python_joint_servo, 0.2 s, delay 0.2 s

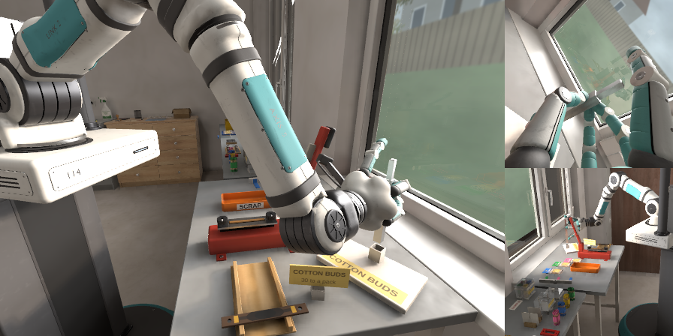R joints 8 58 94 -67 -74 117, 751 125 189, 58 81 -7, 81 -59 -2, 11, tips 0 -14 146, 89 -29 145, 7 11 146, -7 11 146, -89 -29 146. Torso joints 656. Base. Camera 598 -365 386, -24 92 -32, 97 25 -2
arm.servo_j([0.144, 1.005, 1.633, -1.174, -1.284, 2.047])
arm.gripper.move(0.011)
arm.move_thumb(0.000, -0.014, 0.146)
arm.move_index(0.089, -0.029, 0.145)
arm.move_middle(0.007, 0.011, 0.146)
arm.move_ring(-0.007, 0.011, 0.146)
arm.move_little(-0.089, -0.029, 0.146)
torso.move(0.656)
base.move(0.000, 0.000, 0.000)

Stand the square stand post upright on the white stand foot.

arm.servo_j([0.142, 1.017, 1.626, -1.166, -1.290, 2.042])
arm.gripper.move(0.009)
arm.move_thumb(0.000, 0.013, 0.126)
arm.move_index(0.089, -0.029, 0.146)
arm.move_middle(0.002, -0.011, 0.132)
arm.move_ring(0.000, -0.013, 0.130)
